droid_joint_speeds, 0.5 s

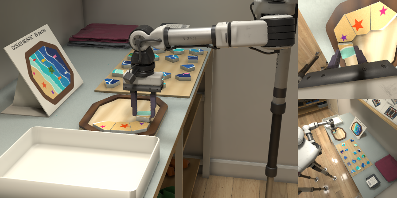R joints -73 102 94 100 79 84 -93, 716 201 50, 0 0 -100, 92 -39 0, 43. Torso joints 550. Base. Camera 939 1526 626, -16 -91 -37, -98 18 -2

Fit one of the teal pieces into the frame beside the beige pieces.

[0.00, -0.03, 0.04, 0.00, 0.04, -0.03, 0.00, 0.66, 0.000, 0.000, 0.000, 0.000]
